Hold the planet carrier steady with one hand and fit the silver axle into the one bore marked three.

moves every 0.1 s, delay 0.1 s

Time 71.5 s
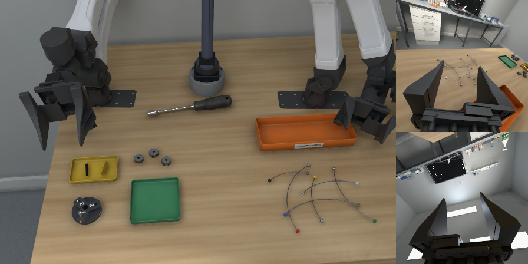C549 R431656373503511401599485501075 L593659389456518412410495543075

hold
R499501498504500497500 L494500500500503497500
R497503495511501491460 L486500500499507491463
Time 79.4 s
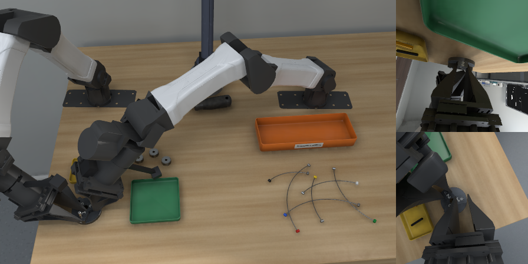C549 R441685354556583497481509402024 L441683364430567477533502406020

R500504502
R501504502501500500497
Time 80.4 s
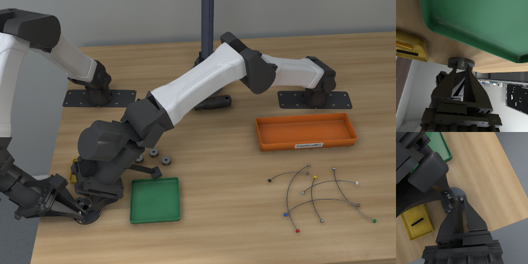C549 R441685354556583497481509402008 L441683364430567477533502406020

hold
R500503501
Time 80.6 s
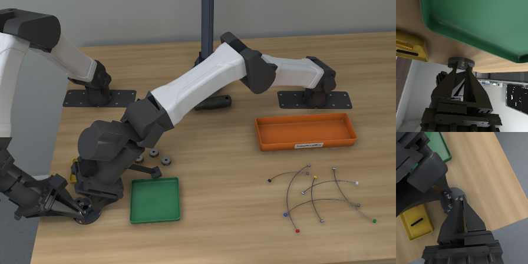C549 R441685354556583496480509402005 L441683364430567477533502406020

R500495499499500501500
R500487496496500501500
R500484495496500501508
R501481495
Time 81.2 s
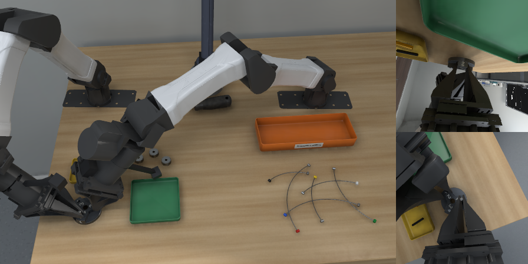C549 R441684354556583496480509402005 L441683364430567477533502406020

R500486497
R499488498499499501500
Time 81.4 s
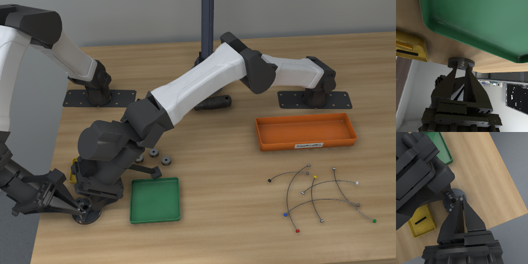C549 R441681354556583495480508402005 L441683364430567477533502406020

R500488499
R500488499
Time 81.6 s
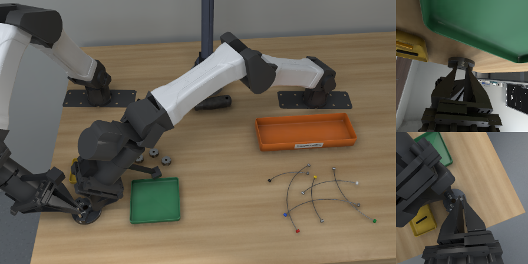C549 R441680354555583495480508402005 L441683364430567477533502406020

R500491499
R500493498
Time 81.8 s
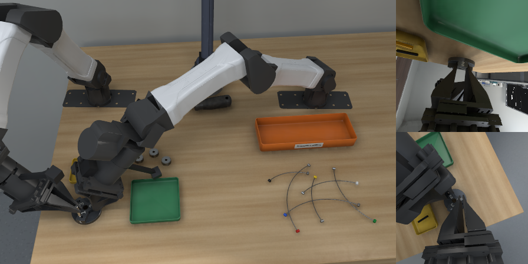C549 R441678354555583496481508402005 L441683364430567477533502406020

hold
hold
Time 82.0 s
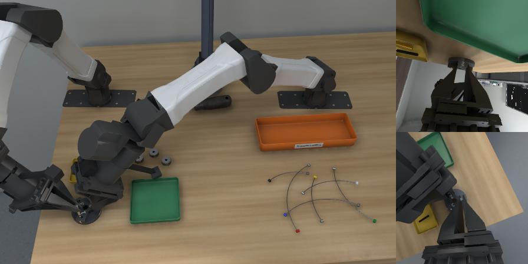C549 R441678354556583496481508402005 L441683364430567477533502406020

hold
R496496507499500501505
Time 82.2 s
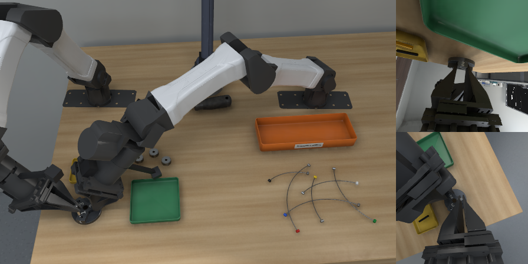C549 R441678354555583496481508402005 L441683364430567477533502406020

R492497515499501501500
R492498521500500500500
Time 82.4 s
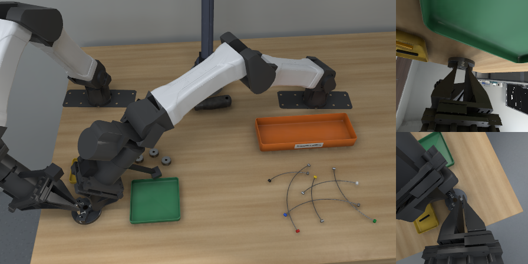C549 R440678355555583495480508402005 L441683364430567477533502406020

R492498522501500500500
R493499518
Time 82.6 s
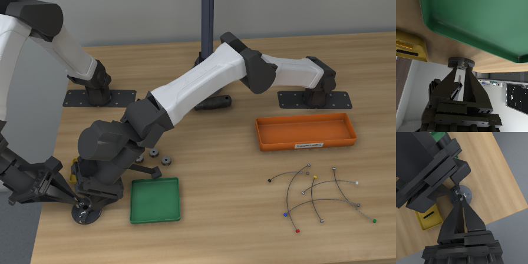C549 R439678359556583496480508402005 L441683364430567477533502406020

R494501515
R497506510501500500500
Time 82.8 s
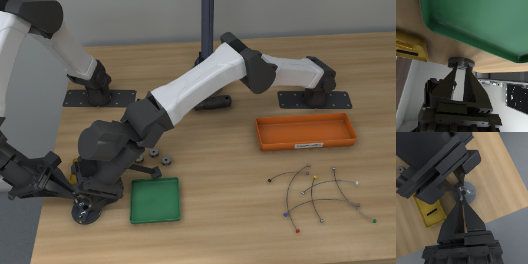C549 R438678362556583496480509402005 L441683364430567477533502405020

R498510507502500500500
R499508503
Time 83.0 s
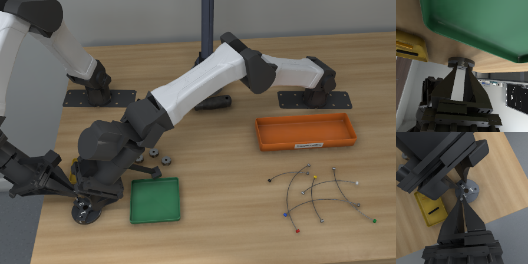C549 R437679364556583497480510403005 L441683364430567477533502406020

R499506502501500500500
R499506502
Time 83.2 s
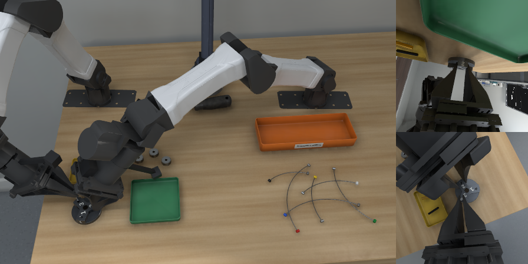C549 R437680364556583497480510403005 L441683364430567477533502406020

hold
hold
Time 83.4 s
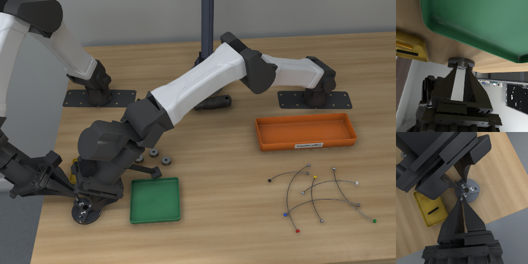C549 R437680364556583497480510403005 L441683364430567477533502406020

hold
R500505501501499500500
R501505500
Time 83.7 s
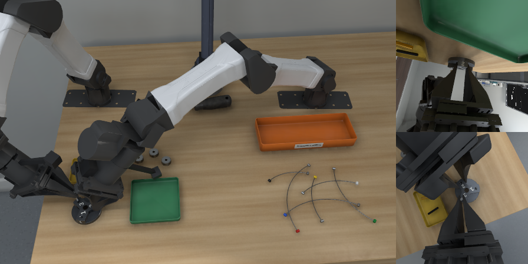C549 R437680364556583497480510403005 L441683364430567477533502406020

R500505500
R499505499501500500500
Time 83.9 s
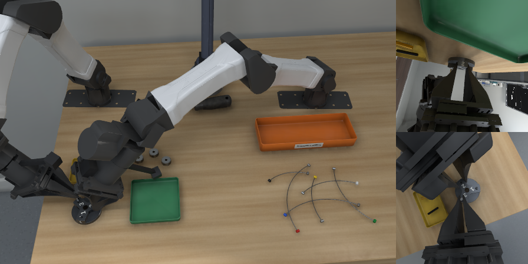C549 R438681364556583498481511403005 L441683364430567477533502406020

R499506500
R499506500501499501500
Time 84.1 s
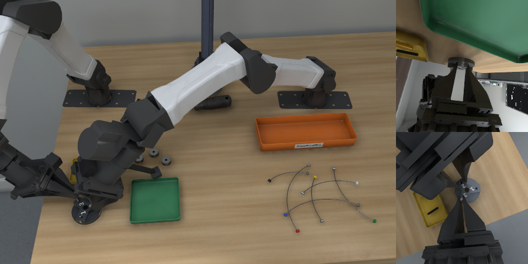C549 R437681364557582498480511403005 L441683364430567477533502406020

R500505500501499501500
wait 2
R499506499
R499506499501499501500
R499506499
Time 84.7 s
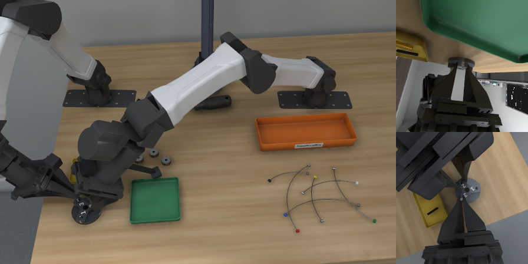C549 R438681364557582498481512403005 L441683364430567477533502406020

hold
hold
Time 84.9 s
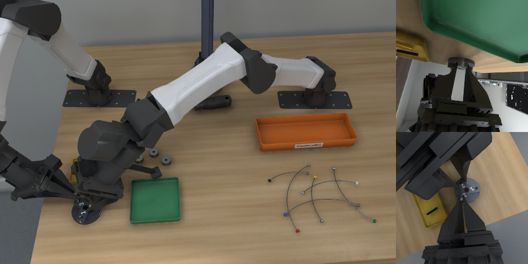C549 R438681364557582499481512403005 L441683364430567477533502406020

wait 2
R499508501502499501508
R498511503
R499512503502499502500
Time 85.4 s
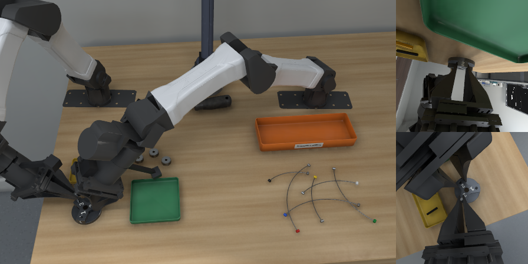C549 R438682364557582499481512403005 L441683364430567477533502406020

R499511504502499502500
R498514505503500502500
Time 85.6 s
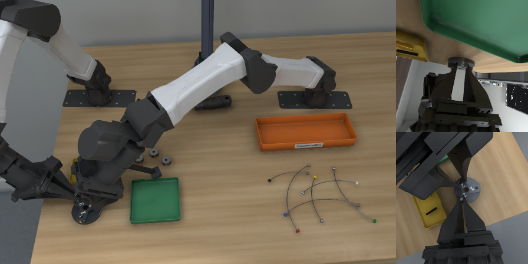C549 R437682364557582499481512403005 L441683364430567477533502406020

R498517506
R498522507504499503500
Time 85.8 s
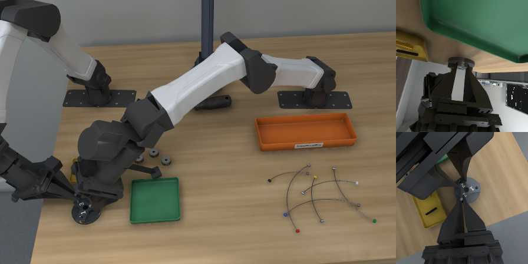C549 R437683364557582499481512403005 L441683364430567477533502406020

R497526509506498504500
R495529510507499505500
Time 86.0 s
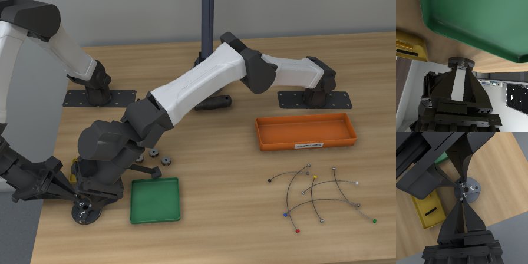C549 R437683364557582498481511402005 L441683364430567477533502406020

R495528511
R497516507504499504500
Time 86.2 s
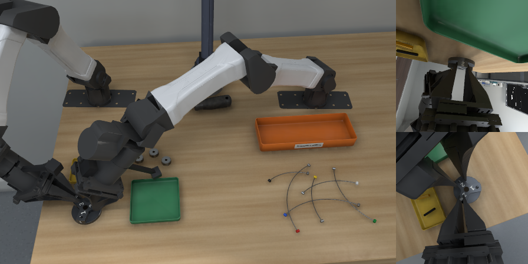C549 R437685364557582499481512403005 L441683364430567477533502405020

R500507504502499502500
R499506503
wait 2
R498506503502499502517
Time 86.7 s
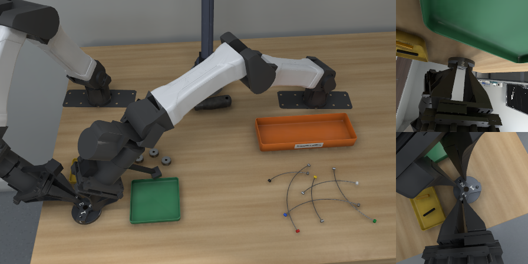C549 R438685364558582499481512403005 L441683364430567477533502405020

hold
hold
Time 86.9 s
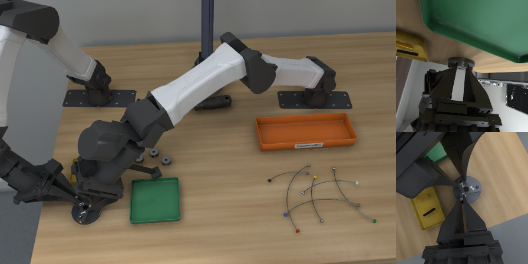C549 R438685364558581499481512403016 L441683364430567477533502405020

hold
R496499502500500502500 L509527507504500493500
R491484502498500502500 L507522506503500494500
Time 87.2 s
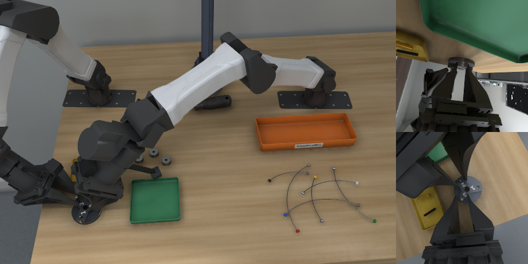C549 R438685364558581499481513403022 L441683364430567477533502405020

R485471507498500501500 L506519505503500496500
R478464512 L504516504502500496500
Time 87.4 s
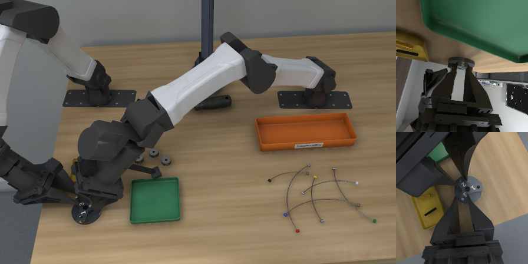C549 R437683365558581499481513403022 L441682364430567477533501405020

R474465517 L503514505502500497518
R474468519498499501500
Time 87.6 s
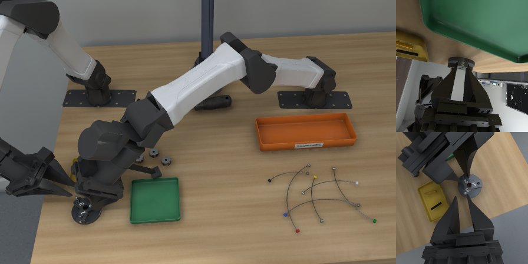C549 R433677367559581498480512403022 L441682364430567477533502405020

R478473518 L506505503
R483479514 L511487502501500499500
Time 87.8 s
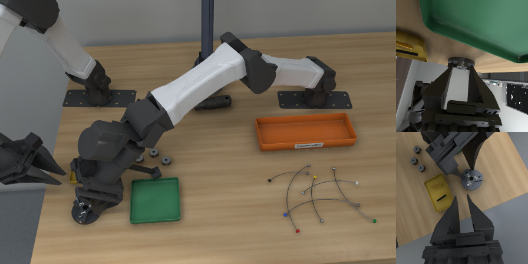C549 R429671371559581498480512403022 L441682364430567477533502406038

R489485510 L517472506500500500500
L524461510500501501500
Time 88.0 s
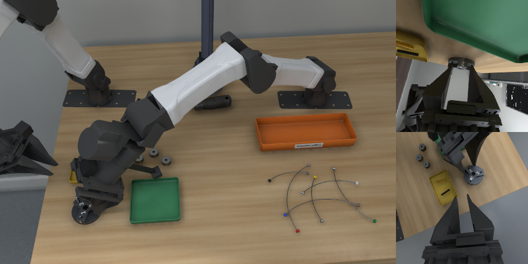C549 R426668374559581498481512403022 L442682363430567477533502406038

L527455510
L528456510498500503500
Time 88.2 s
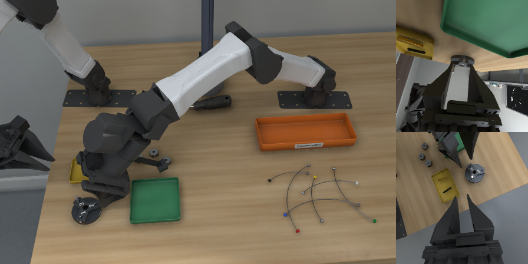C549 R425666375559581498481512403022 L447677366431569478533502405038

L525465510
L520476509
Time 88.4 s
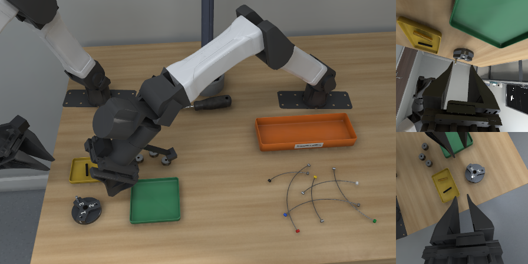C549 R425666375559581498481512403022 L452670368430568478533502405038

L513486505
L508493502
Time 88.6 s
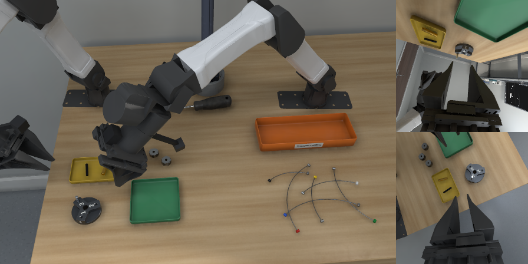C549 R425666375559581498481512403022 L456665370430567477533502406038

hold
hold
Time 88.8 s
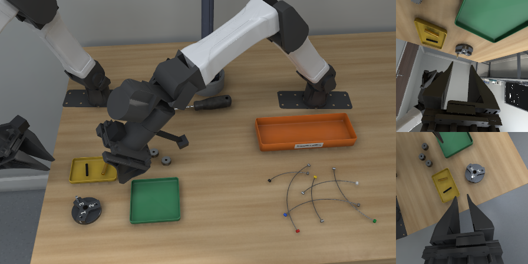C549 R425666375559581498481512403022 L458665371430568477533502406038

hold
hold
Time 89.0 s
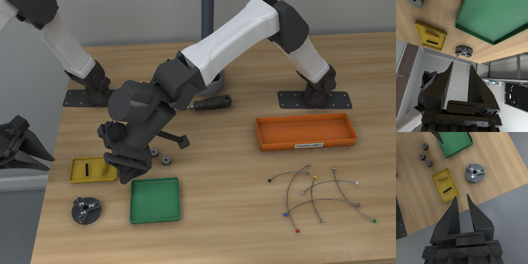C549 R425666375559581498481512403022 L458666371430568477533502406038

hold
hold
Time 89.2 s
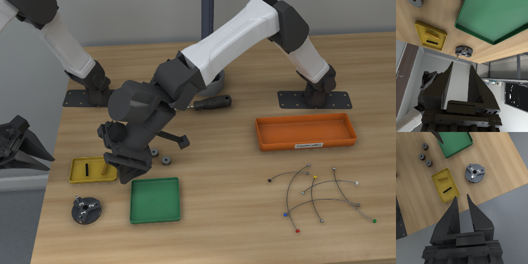C549 R425666375559581498481512403022 L458666371430568477533502406038

hold
hold
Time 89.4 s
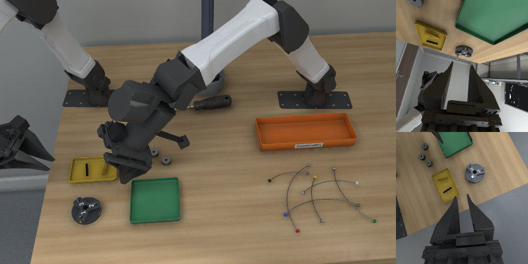C549 R425666375559581498481512403022 L458666371430568477533502406038

hold
hold
